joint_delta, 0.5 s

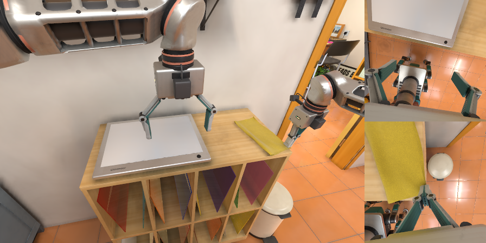R joints 77 71 -71 89 -129 104 -26, 565 -552 879, 10 2 -99, 18 -98 0, 0. L joints 119 -2 -93 78 -102 112 -137, 489 -77 1072, 0 0 -100, 0 -100 0, 144. Torso joints 249. Camera 151 -17 1351, 80 -16 -58, -20 -98 0

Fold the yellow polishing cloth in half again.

R552468503482450592608526 L500499500499500500499500
